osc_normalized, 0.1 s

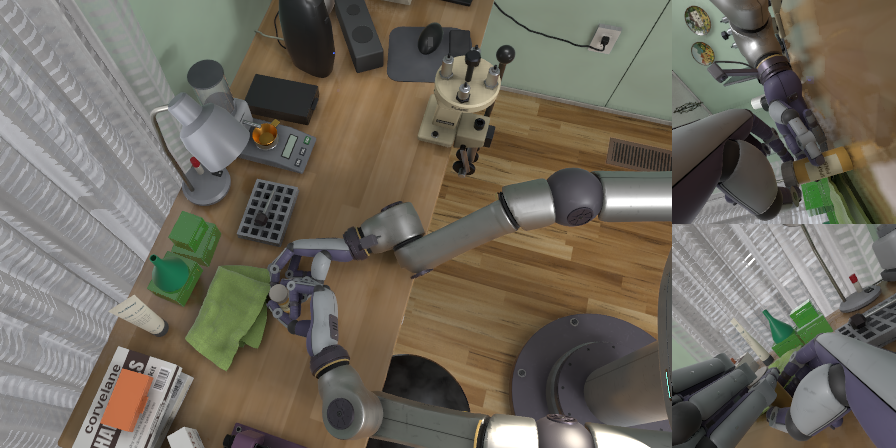R 849 53 40, 36 89 -27, 93 -37 3, 22, tips 17 31 137, 24 71 138, 6 69 138, -11 28 71. L 848 61 82, 91 -32 -28, 27 94 -19, 7, tips 16 -28 136, 24 -71 138, 5 -32 79, -11 -28 71. Camera 632 315 1025, 14 -39 -91, -98 -18 -7

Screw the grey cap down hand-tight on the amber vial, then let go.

[0.000, 0.000, 0.000, 0.000, 0.000, 0.000, 0.85, 0.000, 0.000, 0.000, 0.000, 0.000, 0.000, 0.000, 0.000, 0.000, 0.000, 0.000, 0.000, -0.001, 0.001, 0.004, 0.000, 0.008, 0.028, 0.85, 0.001, 0.009, 0.004, 0.000, 0.000, 0.000, 0.000, 0.000, 0.000, 0.000, 0.000, 0.000]
